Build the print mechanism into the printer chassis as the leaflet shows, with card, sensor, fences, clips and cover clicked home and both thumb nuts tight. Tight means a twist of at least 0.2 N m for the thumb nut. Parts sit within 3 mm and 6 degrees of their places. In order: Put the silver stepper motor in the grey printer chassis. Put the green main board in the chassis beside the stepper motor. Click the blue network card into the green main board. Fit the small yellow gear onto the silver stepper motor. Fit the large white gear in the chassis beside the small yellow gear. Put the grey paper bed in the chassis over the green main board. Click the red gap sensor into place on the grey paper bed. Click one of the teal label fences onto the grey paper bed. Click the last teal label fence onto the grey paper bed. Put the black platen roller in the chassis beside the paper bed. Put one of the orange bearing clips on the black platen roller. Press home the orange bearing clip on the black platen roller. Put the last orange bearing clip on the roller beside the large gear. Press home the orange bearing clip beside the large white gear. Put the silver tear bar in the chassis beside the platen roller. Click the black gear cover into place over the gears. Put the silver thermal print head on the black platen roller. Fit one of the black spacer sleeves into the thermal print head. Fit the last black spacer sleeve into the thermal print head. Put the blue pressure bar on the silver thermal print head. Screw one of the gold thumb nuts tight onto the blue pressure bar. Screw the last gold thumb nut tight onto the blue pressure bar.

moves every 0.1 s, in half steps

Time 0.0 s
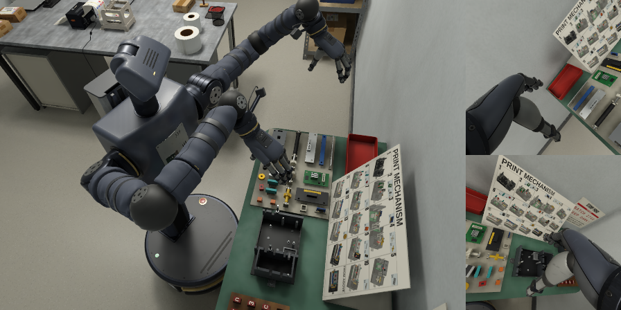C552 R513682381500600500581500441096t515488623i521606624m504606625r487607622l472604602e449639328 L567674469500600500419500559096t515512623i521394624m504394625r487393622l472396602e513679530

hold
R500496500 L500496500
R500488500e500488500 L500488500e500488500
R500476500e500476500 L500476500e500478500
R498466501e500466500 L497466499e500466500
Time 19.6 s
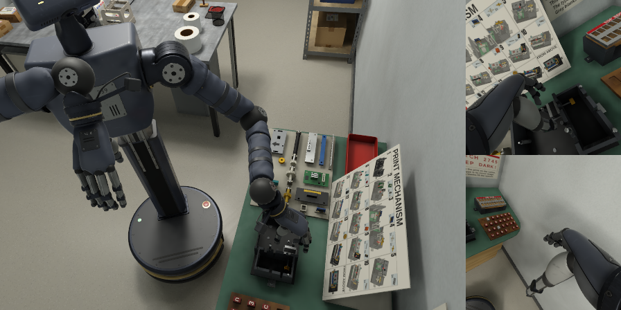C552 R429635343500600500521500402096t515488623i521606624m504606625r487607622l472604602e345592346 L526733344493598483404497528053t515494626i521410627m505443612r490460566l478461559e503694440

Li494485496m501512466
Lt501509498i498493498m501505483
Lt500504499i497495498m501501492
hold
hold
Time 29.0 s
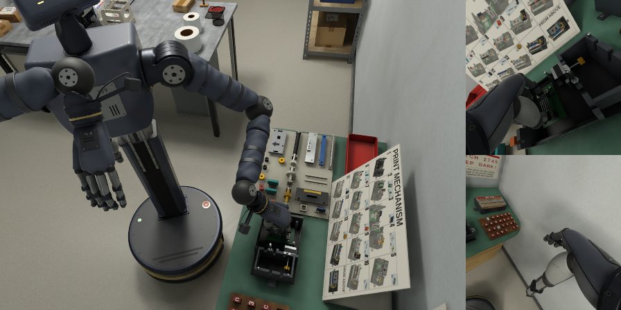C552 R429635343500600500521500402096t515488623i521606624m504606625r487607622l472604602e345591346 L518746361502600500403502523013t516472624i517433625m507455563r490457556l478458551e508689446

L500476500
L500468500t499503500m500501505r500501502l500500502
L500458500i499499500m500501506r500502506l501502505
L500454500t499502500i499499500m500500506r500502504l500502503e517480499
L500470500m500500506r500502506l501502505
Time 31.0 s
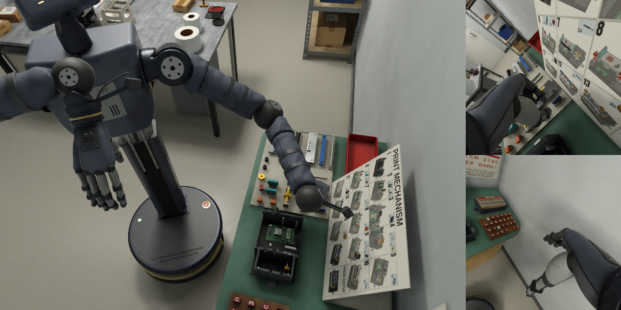C552 R429635343500600500521500402096t515488623i521606624m504606625r487607622l472604602e345591346 L553735377500600500458500409005t515468624i515439625m507457574r490460566l479461559e515679430

L537554519500456500500t500503501
L519548509500478500500
L506536504
L501520502499500498500
hold
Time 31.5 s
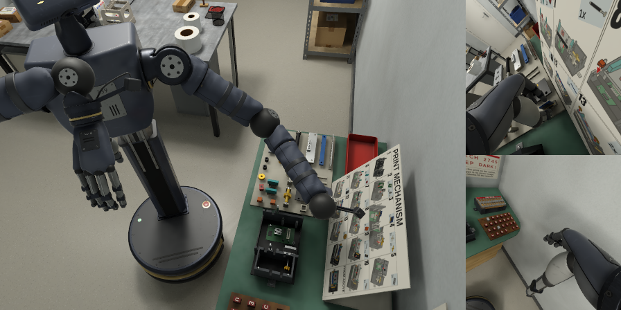C552 R429635343500600500521500402096t515488623i521606624m504606625r487607622l472604602e345591346 L557745379500600500472500404008t515470624i515437626m507457574r490460566l479461559e512682423

L498500501
hold
Lt500497500i501505500
L500500500502496499500t500496500
L499500503502494499500t500496500i501506500
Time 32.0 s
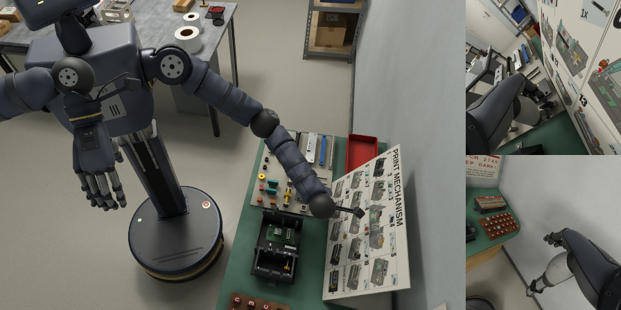C552 R429635343500600500521500402096t515488623i521606624m504606625r487607622l472604602e345591346 L557745379500600500473500404004t515468624i516441626m507457574r490460566l479461559e511682423

Lt500496500i500506500
Lt500496500i500505500
Li501506499
Lt499500500i500502499
Lt500496499i501506498r500500499
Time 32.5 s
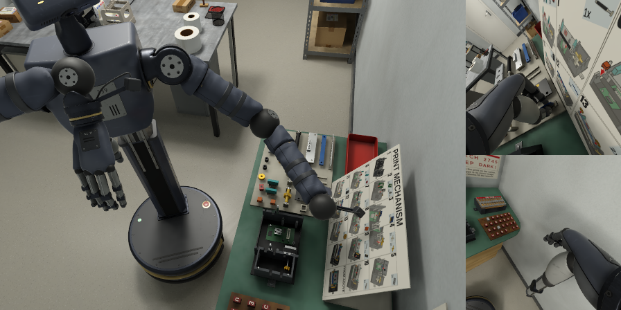C552 R429635343500600500521500402096t515488623i521606624m504606625r487607622l472604602e345591346 L557745379500600501475501403000t515465625i516446626m507457574r490460566l479461559e511682423

Lt501490497i502510497m500500497r500500497l500500498
Lt501487495i502513495l501500497
Lm500500497r500500497
L499496498t501488496i502514495m500500497r500500497l501499497
L499490498m500500497r500500497
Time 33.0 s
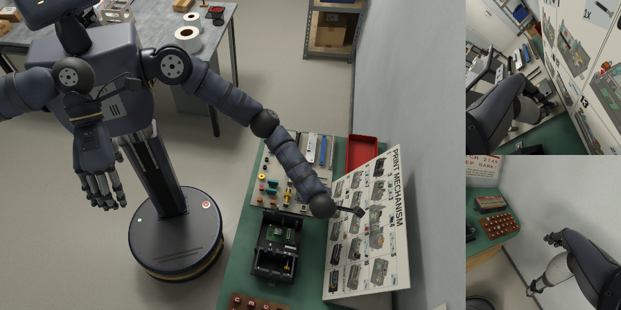C552 R429635343500600500521500402096t515488623i521606624m504606625r487607622l472604602e345591346 L557745379500600501475501403000t515463624i516447626m507457570r490460562l479461556e511682423

L499484498m500500497r500500497l500500498
L497480499500502500500m500500497r500500497l500500498
L494468496500510500500
L486456493500520500500t502487496m500500497r500499498l500499498
L470450483500542500500
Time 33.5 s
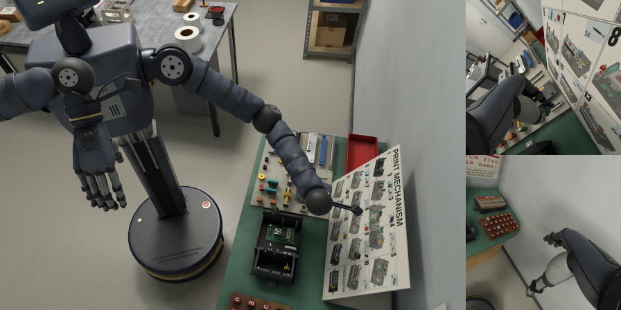C552 R429635343500600500521500402096t515488623i521606624m504606625r487607622l472604602e345591346 L555736378500600500463501407000t515463624i516447626m507456565r490460558l479460553e513680426

L456450471500566500500
L447460465500580500500m500499498r499499499l500499499e521476543
L442470463501584502500e522472540
L442482463501586502500e520472535
L443494462501586502500r500499499l500499499
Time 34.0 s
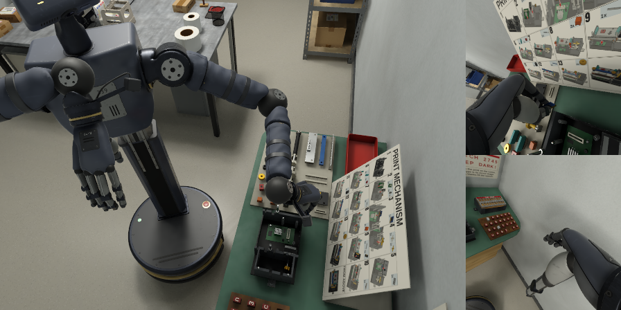C552 R429635343500600500521500402096t515488623i521606624m504606625r487607622l472604602e345592346 L540728368501600501409501459000t515463624i516447626m507455563r490459557l478458552e519674437

L443504462499586503500
L444516464498584501500
L451534469498572501500
L463546475498554501500
L480546485498532501500
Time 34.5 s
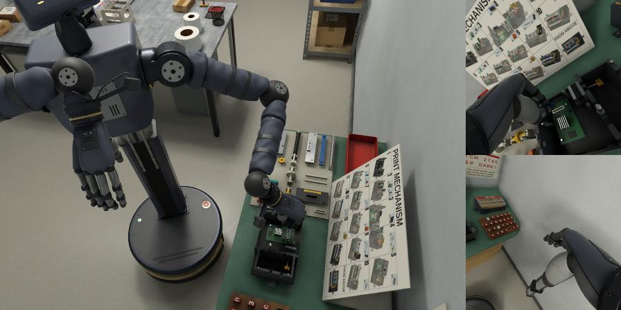C552 R429635343500600500521500402096t515488623i521606624m504606625r487607622l472604602e345591346 L527736360500600500403500523000t515463624i516447626m507455563r490458556l478458551e520671443

L493538494500512500500
L499520498
L502506499498500501500
hold
hold
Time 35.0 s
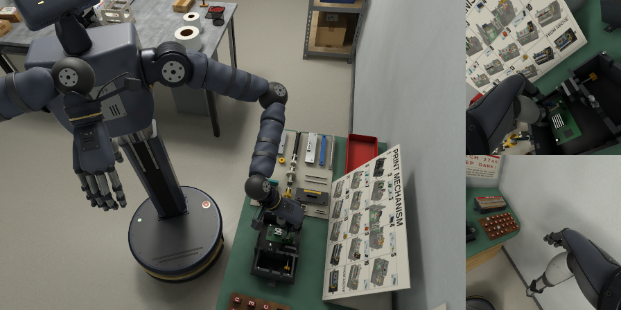C552 R429635343500600500521500402096t515488623i521606624m504606625r487607622l472604602e345591346 L527739359500600500403500525000t515463624i516447626m507455563r490458556l478458551e520673443

L501502497516494491500
L500504496529490482500
L497502493522494486500
L498500496508498494500t503487496i502513495m500499500r500499499
hold
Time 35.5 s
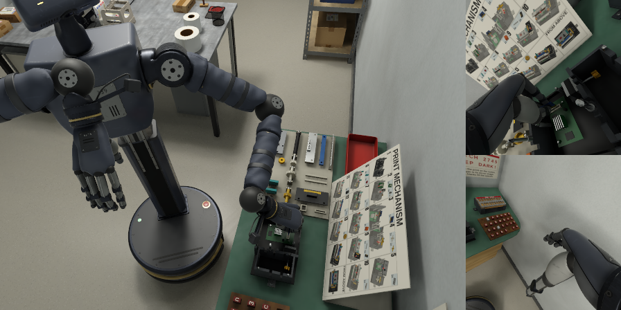C552 R429635343500600500521500402096t515488623i521606624m504606625r487607622l472604602e345591346 L527740359509599515402505521000t515463624i516447626m507455563r490458556l478458551e516678435

L499500503
hold
hold
hold
L497500497
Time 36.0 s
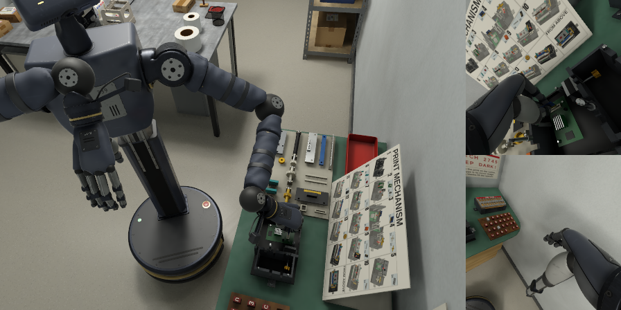C552 R429635343500600500521500402096t515488623i521606624m504606625r487607622l472604602e345591346 L527740359508599514402505521000t515463624i516447626m507455563r490457555l478458551e516678435

hold
hold
hold
hold
L501504502
L501508502498498501500
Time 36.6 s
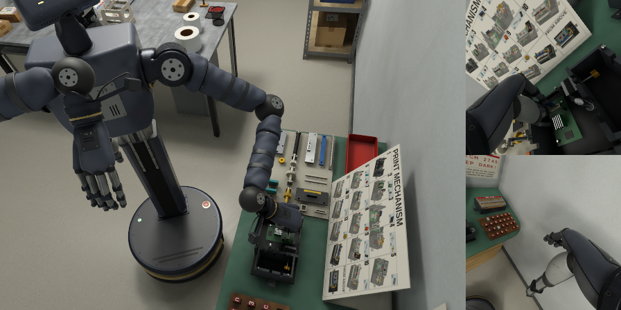C552 R429635343500600500521500402096t515488623i521606624m504606625r487607622l472604602e345591346 L527740359508599514402505521000t515463624i516447626m507455563r490457555l478458551e516679435

L501510502
L499508503
L500506500
L502504499
hold
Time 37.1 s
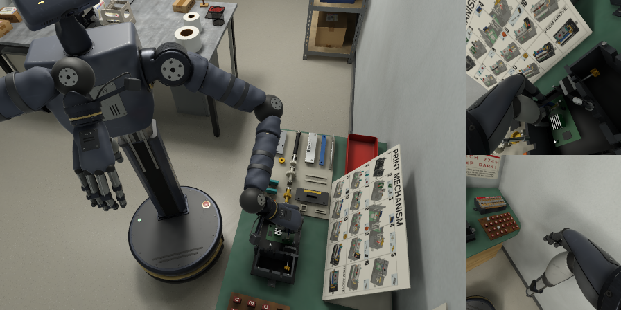C552 R429635343500600500521500402096t515488623i521606624m504606625r487607622l472604602e345591346 L527742359508599514402505520000t515463624i516447626m507455563r490457555l478458551e516679435

L499502498
L498500496
L498500495496500500500
L500502500486500502500e510486517
L501502508478500505500
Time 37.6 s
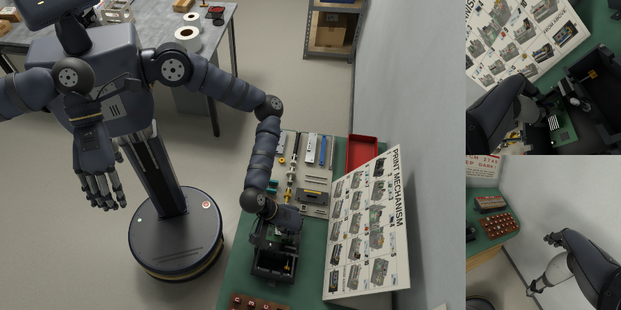C552 R429635343500600500521500402096t515488623i521606624m504606625r487607622l472604602e345591346 L527743358508599511402505520000t515463624i516447626m507455563r490457555l478458551e516679437

L502502510478500505500
L501504508483500506500
hold
hold
L500500500
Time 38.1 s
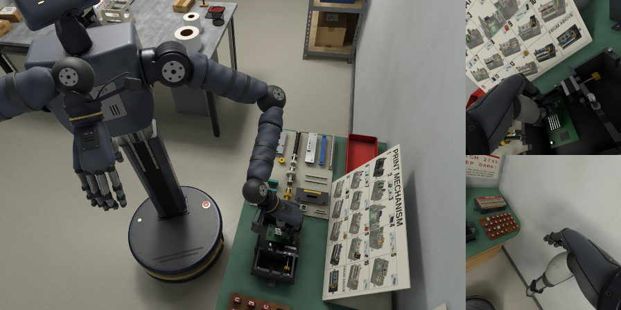C552 R429635343500600500521500402096t515488623i521606624m504606625r487607622l472604602e345591346 L527744359504600497402504520000t515463624i516447626m507455563r490457555l478458551e518675442

hold
hold
hold
L501500502
L501498502
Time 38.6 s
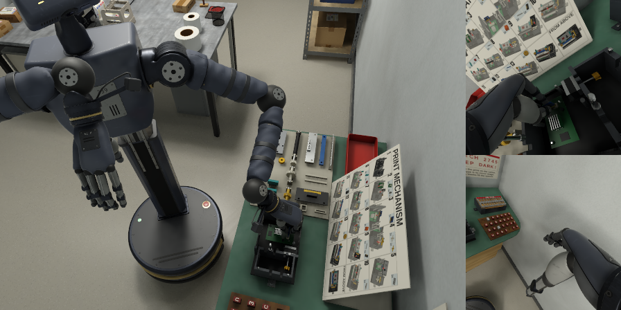C552 R429635343500600500521500402096t515488623i521606624m504606625r487607622l472604602e345591346 L528744360504600497402504520000t515463624i516447626m507455563r490457555l478458551e518675442

hold
hold
hold
L501508502t504481493i503518492r500500501
L498514501t504478491i504521490
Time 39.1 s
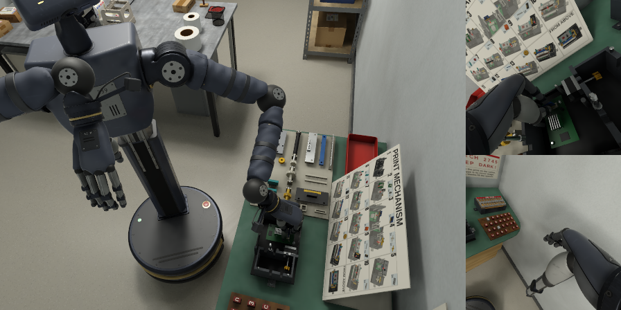C552 R429635343500600500521500402096t515488623i521606624m504606625r487607622l472604602e345591346 L528744360504600497402504519000t516463624i519448626m507455563r490457556l478458551e518675443

L498514501t505477491i504523490
L498516501i502523489
L500516500r500500499
hold
L501510502
L499504503
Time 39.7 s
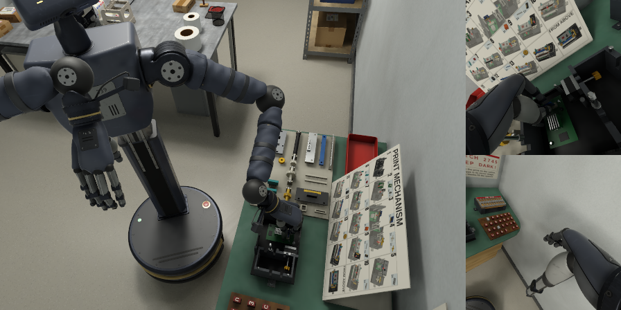C552 R428635344500600500521500402096t515488623i521606624m504606625r487607622l472604602e345591346 L528744360504600497402505519000t516463624i517448626m507455563r490457556l478458551e518676442

L498500501
L500496500500500500500
hold
Li504522490
hold
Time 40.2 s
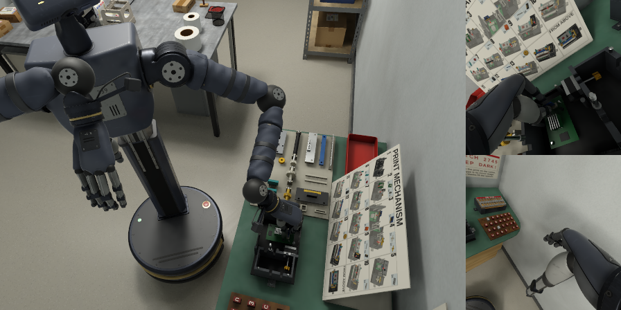C552 R429635343500600500521500402096t515488623i521606624m504606625r487607622l472604602e345591346 L528744360504600497402505520000t516463624i517448626m507455563r490457556l478458551e518676443

hold
hold
Lt503483494i502518493
Lt501494498i501506498
Lt499501500i498499500
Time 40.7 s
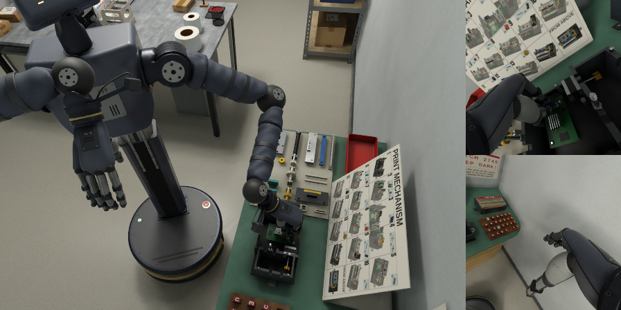C552 R429635343500600500521500402096t515488623i521606624m504606625r487607622l472604602e345591346 L528744360504600497402505519000t517463624i522448626m507455563r490457556l478458551e518675443

L498498501t498502500i495497500
L500494500t499502500i498496500
L500490500t500503499i499494500
L498482501t500503499i498487500m500501505r500500503l500502503
L498478501i498486499m500502507r500501503l501503505
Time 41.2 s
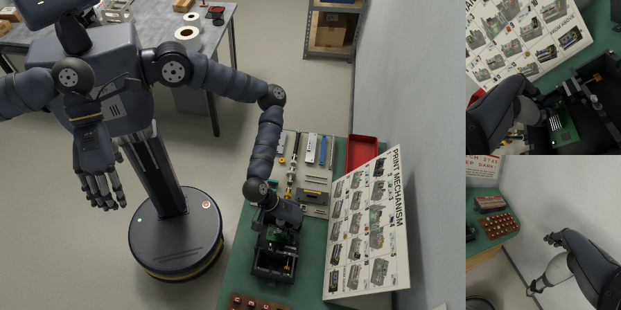C552 R429635343500600500521500402096t515488623i521606624m504606625r487607622l472604602e345591346 L528742360504600497402505519003t515468624i517444627m507455564r490457556l478458551e519674443

L500484500t500499500i499495498m500502507r500502507l500501503
Li500501499r500501503l501501505
L500500500t500497500m500501503
Lm499500502r500500502l501501504
L498498501t499505500i499496500m499500502l500500502
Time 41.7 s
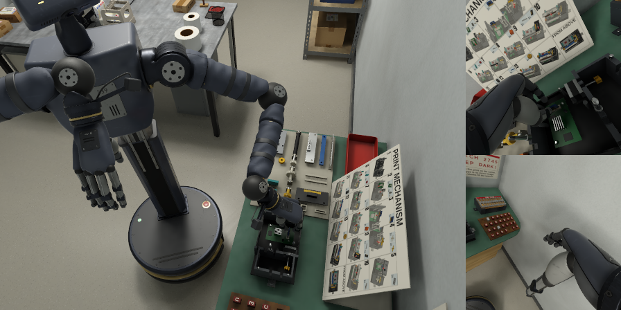C552 R429635343500600500521500402096t515488623i521606624m504606625r487607622l472604602e345591346 L528740360504600497402505520003t515466624i516439625m507457572r490459562l479461558e519674443

L498484501t500505500m500500502
L501466502m500499502r500500502l500500501
L502448510501502502500
L503438521i500499500r500500502
L506436543502502505500
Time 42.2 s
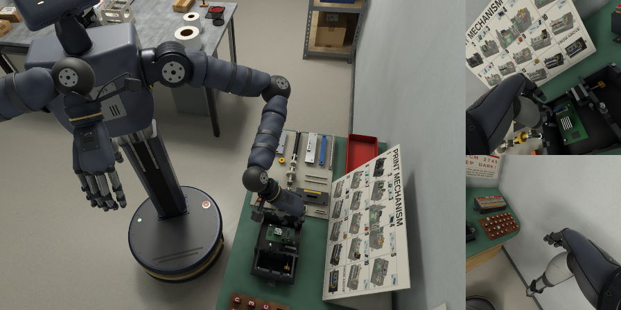C552 R429635343500600500521500402096t515488623i521606624m504606625r487607622l472604602e345591346 L528731361503600497402504520010t515471624i515435625m506456574r490459565l479461560e522667446

L507444565504502509500r500501501
L509468584505504511500
L509496593504506514500
L508522591505506515500e505342496
L509542584506504513500
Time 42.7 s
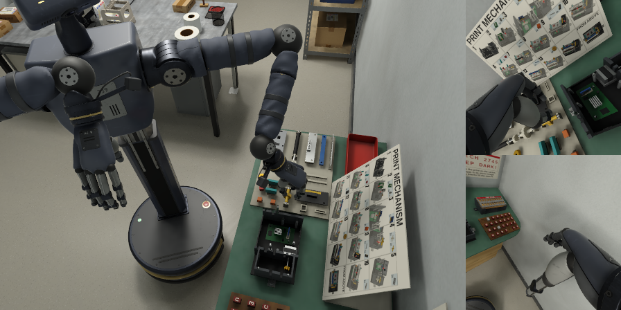C552 R429635344500600500521500402096t515488623i521606624m504606625r487607622l472604602e345591346 L530723382495600500403495524011t515471624i515435625m506456574r490460566l479461560e528628453

L510556570505502511500
L508564558504502509500
L506562537
L503556521501502502500
L500546509
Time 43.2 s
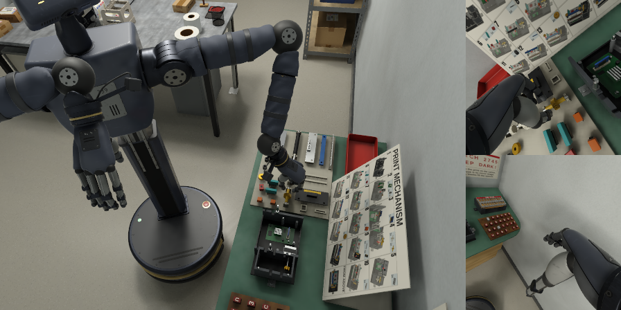C552 R429635343500600500521500402096t515488623i521606624m504606625r487607622l472604602e345591346 L531740397487599503404486526011t515471624i515435625m506456574r490460566l479461560e528628453

L499532503502500499500
L499516498
hold
hold
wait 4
L499500498
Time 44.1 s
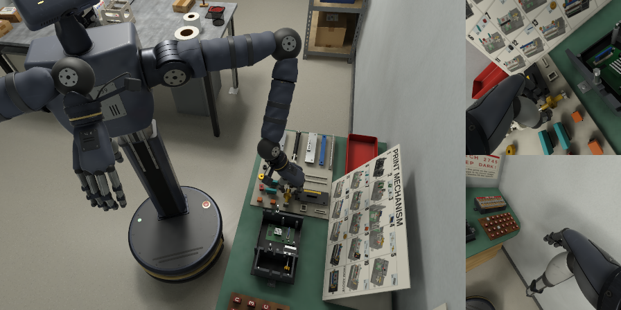C552 R429635343500600500521500402096t515488623i521606624m504606625r487607622l472604602e345591346 L531745397487599504404486526011t515471624i515435625m506456574r490460566l479461560e528634454

hold
hold
hold
Lt500496500i500504500
L499500503498498501500
Li500504500
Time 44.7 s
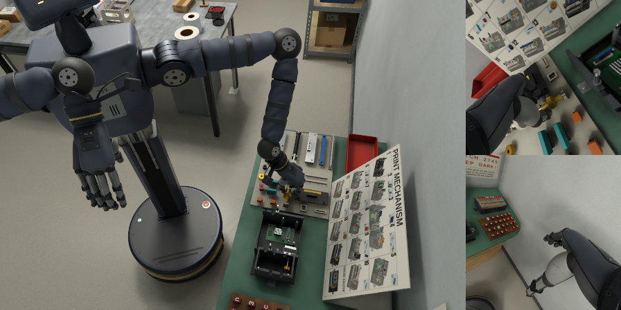C552 R429635343500600500521500402096t515488623i521606624m504606625r487607622l472604602e345591346 L531745397487599503404486525006t515468624i515438625m506456574r490460566l479461560e528634454

L501500502500500500500t500497500i501505500
L500500500t500497500
Li501505500
Lt499497500i500505500
Lt500499500i500502500
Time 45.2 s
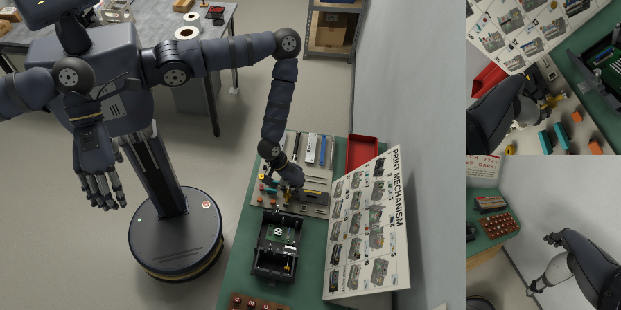C552 R429635343500600500521500402096t515488623i521606624m504606625r487607622l472604602e345591346 L531745397487599503404486526001t515465624i516443626m506456574r490460566l479461560e528634454

Lt500495499i500505498m500500499l500500499
Lt501489496i502512495m500500497r500500497l500500497
L500496500t502484494i503516493l501500497
L498492501m500500497r500500497
L498486501t502484495i503516494m500500497r500500497l501499498
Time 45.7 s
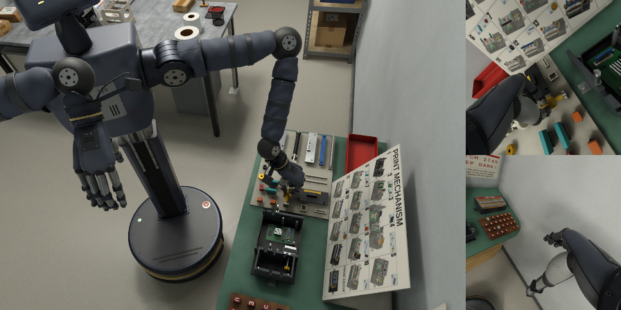C552 R429635343500600500521500402096t515488623i521606624m504606625r487607622l472604602e345591346 L531744397487599503404486525000t516464624i516444625m506456571r490460563l479461557e528633454

L500480500m500500497r500500497l501500498
L499470494m500500497r500500497l500500498
L497458488499502498500m500500497r500500497l500500498
L493446475499502492500
L490440458497500488500m500500497r500499498l500499498
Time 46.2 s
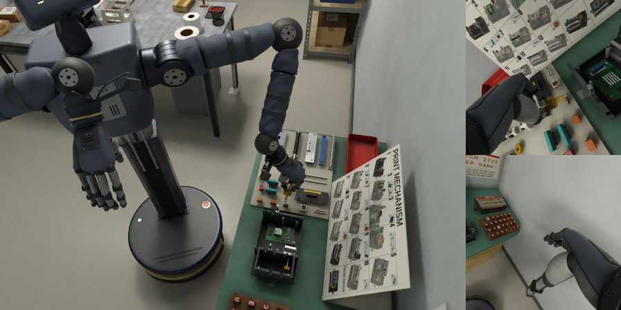C552 R429635343500600500521500402096t515488623i521606624m504606625r487607622l472604602e345591346 L530733393491600502404490526000t515464624i517444625m506456567r491460559l479460553e528625453

L486438439496500486500
L483440427496500482500t502484494m500500497r499499498l500499498
L481446419495500478500
L480452412493500479500
L481460410492500477500m500499499r500498499l500499499
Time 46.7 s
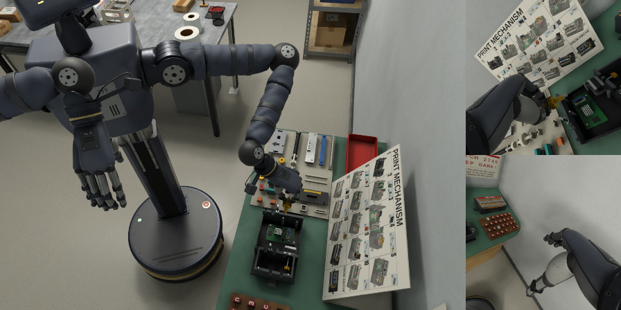C552 R429635343500600500521500402096t515488623i521606624m504606625r487607622l472604602e345591346 L526718372508600497404509526000t515464624i517444625m506456563r490459557l478459551e528645453

L480468406494500476500
L476478403493500475500
L475488400493500475500
L475504400493500475500
L477522405493500475500
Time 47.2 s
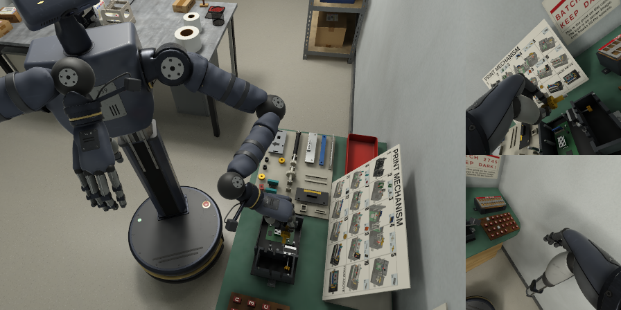C552 R429635343500600500521500402096t515488623i521606624m504606625r487607622l472604602e345591346 L522714348528596493408529525000t515464624i517444625m506455563r490458556l478458551e517677433

L482546425493500479500e456548432
L487564447495500485500e462536454
L493568470e470530478
L497564488e480522494
L500552500497502499500
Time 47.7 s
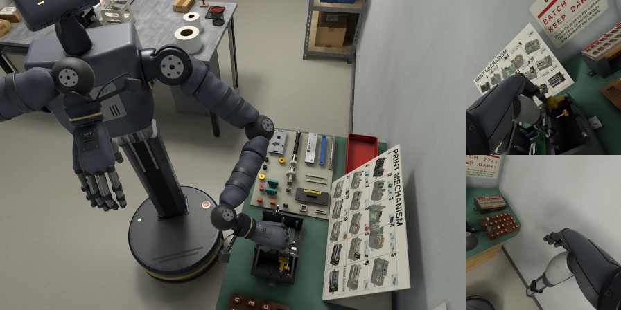C552 R429635343500600500521500402096t515488623i521606624m504606625r487607622l472604602e345592346 L519730334539592490412540524000t515464624i517444625m506455563r490458556l478458551e507687421

L499536503
L499520503
hold
hold
hold
L500500500498496501500
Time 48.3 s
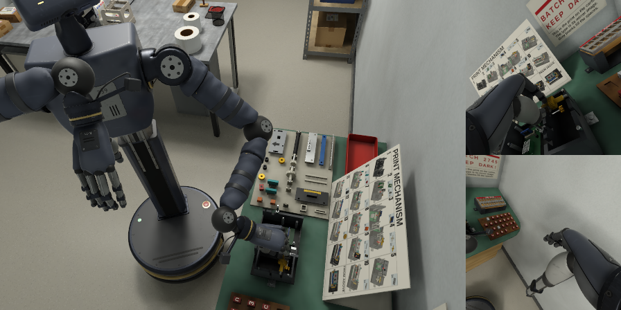C552 R429635343500600500521500402096t515488623i521606624m504606625r487607622l472604602e345592346 L519734335539591489412541524000t515464624i517444625m506455563r490458556l478458551e506688422

L503502501494488501500
L503504501492488501500
L501510502496494502500
L499512503
L498510501t504484494
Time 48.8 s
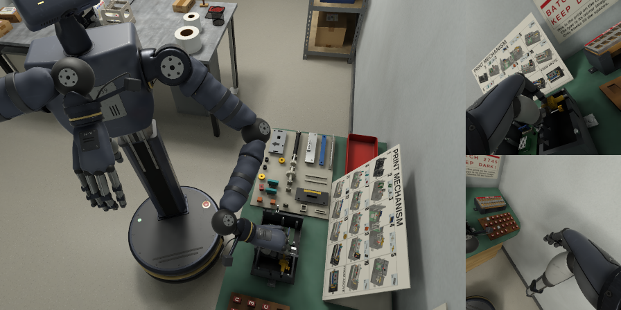C552 R429635343500600500521500402096t515488623i521606624m504606625r487607622l472604602e345592346 L520736335539591488410540517000t515464624i517444625m506455563r490458556l478458551e504690421

L500510500
L500512500
L500512500
L500512500
L500510500
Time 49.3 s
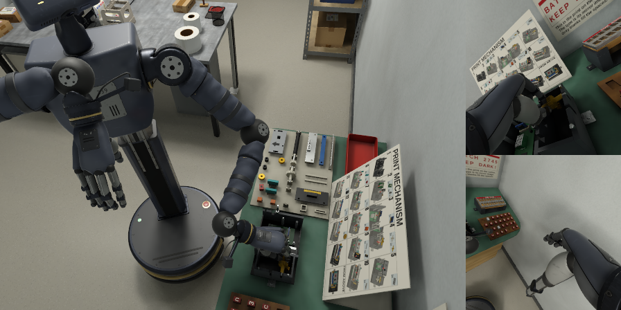C552 R429635343500600500521500402096t515488623i521606624m504606625r487607622l472604602e345592346 L520739335539591488410540517000t516464624i517444625m506455563r490458556l478458551e503691421

L500510500
L500510500
L500512500
L500510500
L500506500
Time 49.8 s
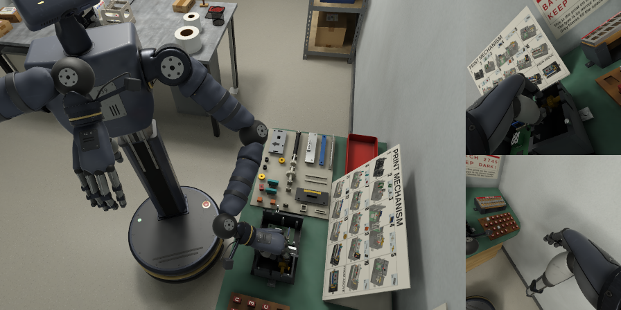C552 R429635343500600500521500402096t515488623i521606624m504606625r487607622l472604602e345592346 L520742335539591488410541517000t516464624i517444625m506455563r490458556l478458551e502692421

hold
hold
Lt501492497i500508497
L500500500500498500500t500501500i500501500
Lt500501500i500498500
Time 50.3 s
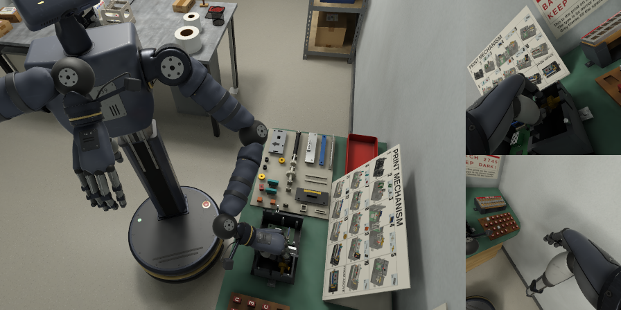C552 R429635343500600500521500402096t515488623i521606624m504606625r487607622l472604602e345592346 L520742335539591488410541516000t516465624i516444626m506455563r490458556l478458551e502692421

L500500500500500500500t501502500i501497500
L500496500t501503500i500496500
L500490500t500507500i499492500m500500502r500501502l500501501
L500482500t499506500m500502506r500503503l501503503
L500476500t499503500m500501504r500502506l500501504
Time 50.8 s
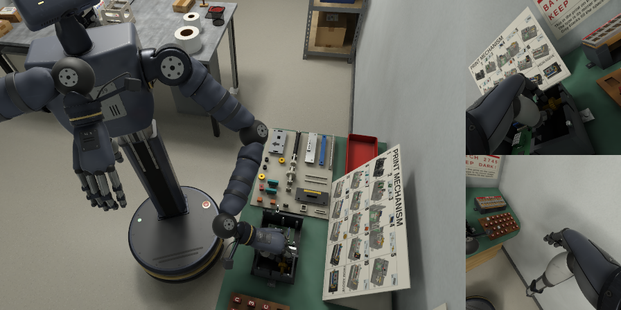C552 R429635343500600500521500402096t515488623i521606624m504606625r487607622l472604602e345592346 L520740335539591488410541516010t516471624i516436626m506455565r490459558l478459552e503692421

L500468500i499499500m500501506r500501504l500501503
L500460500m500499504r500500503l500500506e517482499
L500450500m500499504r500500502
L501444502m500500502r500500502
L503438512501500502500m500500502r500500502
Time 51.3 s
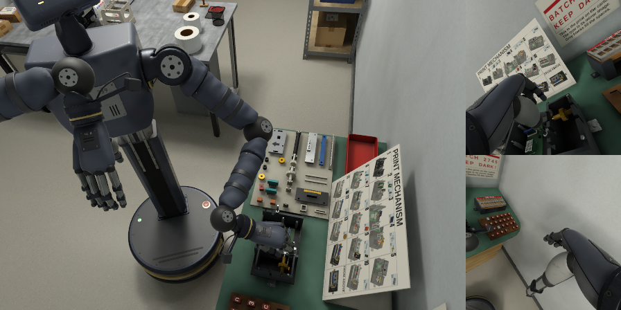C552 R429635343500600500521500402096t515488623i521606624m504606625r487607622l472604602e345592346 L520730335539591488410541516011t515472624i515435626m506456571r490460563l478461559e506688421

L505434526502502505500m500500502r500500502
L512446556503502512500r500500502
L519462581505502515500m500500502r500500502
L523482595506502519500l501501500e552438586
L524498599506502519500
